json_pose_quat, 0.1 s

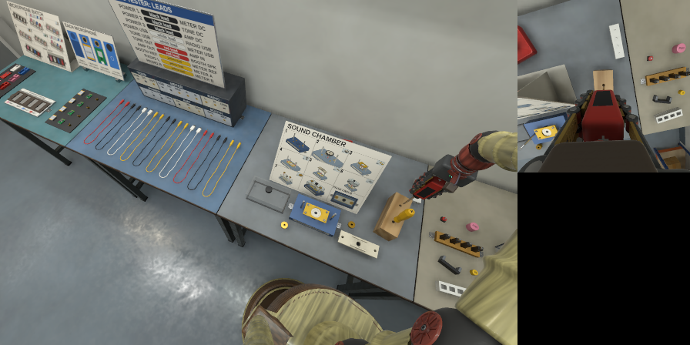R 658 -35 224, 0 0 -100, 4 -100 0, 41. Base. Camera 32 231 987, 37 29 -88, 61 -79 0
{"arm": {"position": [0.658, -0.035, 0.224], "rotation": [0.001, 1.000, 0.018, 0.001], "gripper": 0.041}, "base": [0.000, 0.000, 0.000]}

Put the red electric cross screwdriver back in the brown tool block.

{"arm": {"position": [0.659, -0.035, 0.225], "gripper": 0.032}}
